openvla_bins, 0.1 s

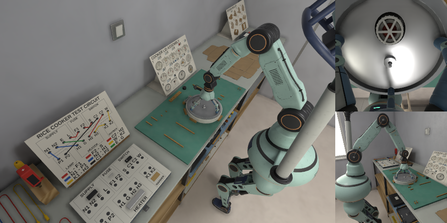R 245 -36 1286, -3 67 74, 93 -26 27, 142, tips 0 -98 138, 78 46 137, -78 45 137. Base. Camera 967, 4 -67 -74

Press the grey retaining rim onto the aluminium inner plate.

127 128 127 128 128 128 255 128 139 133 114 120 137 142 119 137 128 128 128
